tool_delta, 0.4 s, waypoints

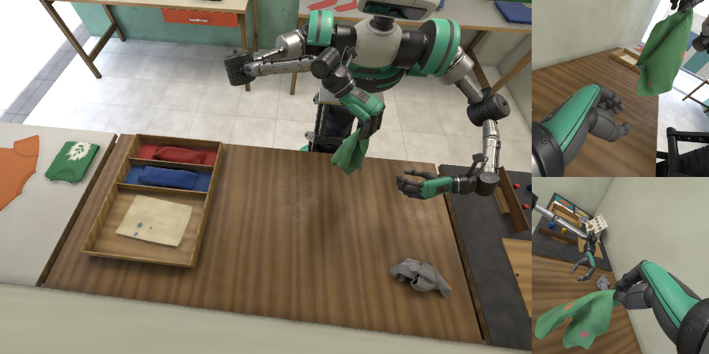R 289 521 435, 28 94 -19, 75 -34 -57, 0, tips 16 43 124, 23 55 127, 7 44 124, -13 47 121, -27 49 109. L 500 741 410, -50 53 69, 81 1 58, 26, tips 15 -26 124, 21 -68 125, 4 -67 125, -12 -68 122, -28 -70 109. Base. Camera 962, 1 88 48, 100 -1 0

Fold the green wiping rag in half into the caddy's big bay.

R500500500t503532482i496478490m498493496r500500500l500500500 L500500500500500500501t500500500i500499500m500500500r500500500l501500500 B500500500
